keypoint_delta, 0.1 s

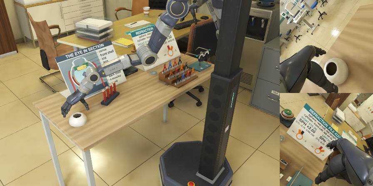R 331 542 1840, 0 100 0, -76 0 65, 96, tips 15 -12 123, 21 106 124, 4 106 125, -13 107 122, -28 104 102. L -367 821 1163, 0 100 0, 95 0 32, 96, tips 15 16 121, 21 -106 124, 4 -111 123, -12 -111 119, -28 -108 100. Base. Camera 891, -1 52 85, 100 2 0

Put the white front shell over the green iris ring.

R500500500500500500500500500 L500503500t500501500i501495498r500500500l500499499 B500500500
